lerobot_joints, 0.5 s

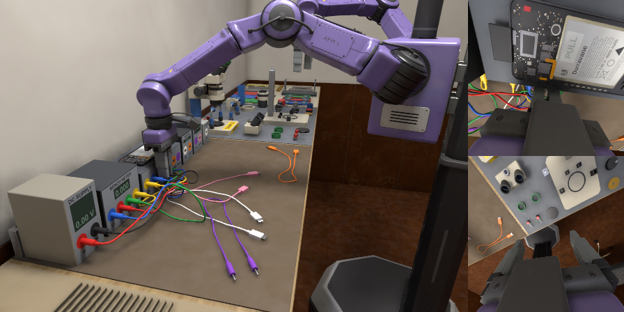R joints 139 39 61 106 94 104 -157, 444 -144 261, 0 1 -100, 0 -100 -1, 94. L joints 120 16 -28 64 38 -70 -1, 551 513 51, -3 -1 -100, 30 -95 0, 11. Torso joints 637. Base. Camera -34 1086 412, 50 -78 -37, -84 -54 0
{"right_j1.pos": 139.2, "right_j2.pos": 38.6, "right_j3.pos": 60.9, "right_j4.pos": 105.5, "right_j5.pos": 94.2, "right_j6.pos": 104.1, "right_j7.pos": -156.8, "right_grip.pos": 100, "left_j1.pos": 119.8, "left_j2.pos": 16.2, "left_j3.pos": -27.6, "left_j4.pos": 63.8, "left_j5.pos": 37.8, "left_j6.pos": -69.8, "left_j7.pos": -1.2, "left_grip.pos": 11, "t1.pos": 636.5, "forward.pos": 0.0, "left.pos": 0.0, "turn_left.pos": 0.0}

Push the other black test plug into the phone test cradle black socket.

{"right_j1.pos": 139.2, "right_j2.pos": 38.5, "right_j3.pos": 60.9, "right_j4.pos": 105.4, "right_j5.pos": 94.2, "right_j6.pos": 104.1, "right_j7.pos": -156.8, "right_grip.pos": 100, "left_j1.pos": 122.1, "left_j2.pos": 15.3, "left_j3.pos": -28.2, "left_j4.pos": 67.9, "left_j5.pos": 37.2, "left_j6.pos": -65.6, "left_j7.pos": -3.3, "left_grip.pos": 0, "t1.pos": 636.4, "forward.pos": 0.4, "left.pos": 0.0, "turn_left.pos": 0.0}
